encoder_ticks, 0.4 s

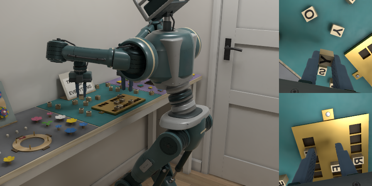R joints 106 31 -116 126 -89 68 -2, 330 -97 66, 0 0 -100, -100 -6 0, 36. L joints 100 38 -109 106 -87 76 12, 441 150 76, 1 1 -100, -81 -59 -1, 23. Torso joints 349. Base. Camera -713 1284 609, 54 -78 -31, -82 -57 0
3252,2405,726,3480,1036,2820,2023,36,3181,2482,809,3252,1062,2910,2188,23,349,0,0,2048

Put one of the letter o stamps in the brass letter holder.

3282,2610,655,3493,1011,2831,1774,36,3171,2356,820,3324,1044,2894,2076,13,347,0,0,2048
